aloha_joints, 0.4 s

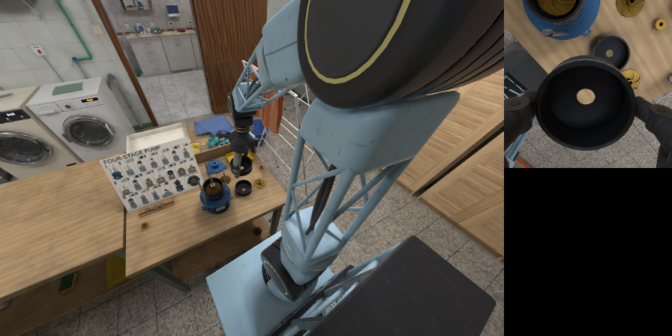R joints -5 -2 -16 129 3 51 34, 483 -68 1096, 4 4 -100, 69 -72 0, 93, tips 0 -62 176, 30 95 176, 0 55 178, -30 103 173. Torso joints 481. Base. Camera 8 162 1632, 58 -35 -73, -51 -86 0
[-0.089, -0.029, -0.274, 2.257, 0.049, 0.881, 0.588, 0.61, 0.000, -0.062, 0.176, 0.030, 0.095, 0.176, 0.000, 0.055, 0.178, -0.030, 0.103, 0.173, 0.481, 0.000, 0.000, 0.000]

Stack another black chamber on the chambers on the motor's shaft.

[-0.187, -0.013, -0.156, 2.140, 0.043, 0.975, 0.810, 0.52, 0.000, -0.050, 0.176, 0.030, 0.094, 0.176, 0.000, 0.037, 0.176, -0.030, 0.108, 0.170, 0.481, 0.000, 0.000, 0.000]
